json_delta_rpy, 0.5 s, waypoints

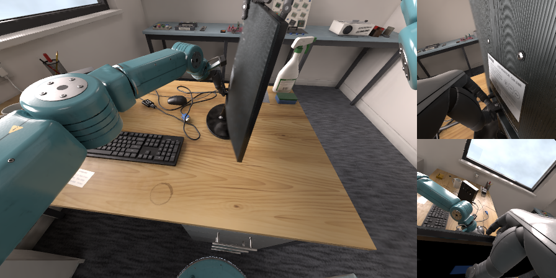R 633 -176 386, -15 19 -97, 67 74 4, 49, tips 15 3 125, 15 91 125, 7 43 74. L 730 -121 142, -6 -49 -87, -98 21 -5, 4, tips 13 -34 123, 15 -61 126, 7 -45 64. Base. Camera 221 -7 441, 65 -7 -75, -10 -99 0

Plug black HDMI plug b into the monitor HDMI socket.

{"right": {"position": {"x": -0.1, "y": -2.0, "z": -16.9}, "rotation": {"roll": -1.0, "pitch": 2.4, "yaw": 0.1}, "thumb": {"thumb_x": 0.8, "thumb_y": 0.0, "thumb_z": -0.2}, "index": {"index_x": -0.1, "index_y": 0.0, "index_z": 0.0}, "middle": {"middle_x": 0.2, "middle_y": 0.0, "middle_z": 2.0}}, "left": {"position": {"x": -2.8, "y": -8.3, "z": -1.2}, "rotation": {"roll": -0.5, "pitch": -1.0, "yaw": 1.5}, "grip": 0.00, "thumb": {"thumb_x": 8.8, "thumb_y": -39.6, "thumb_z": -22.5}, "index": {"index_x": 10.0, "index_y": 43.2, "index_z": -26.9}, "middle": {"middle_x": -0.1, "middle_y": -0.1, "middle_z": -0.3}}, "base": {"forward": 0.3, "left": -0.2, "turn_left": 0.0}}
